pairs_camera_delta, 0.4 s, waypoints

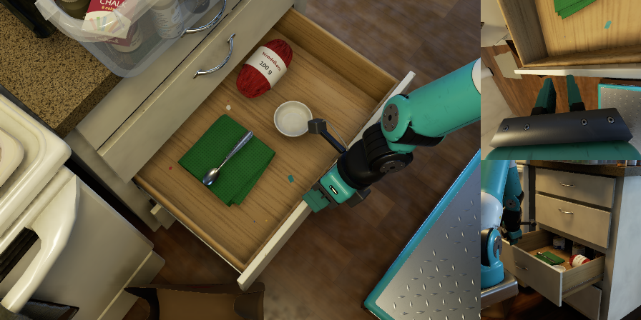R 141 67 1015, -48 46 75, 59 -46 66, 22. Camera 1171, -4 -31 -95

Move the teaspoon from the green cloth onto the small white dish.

position x=-76 y=-37 z=+31 rotation rx=-28.7 ry=+21.2 rz=+24.4
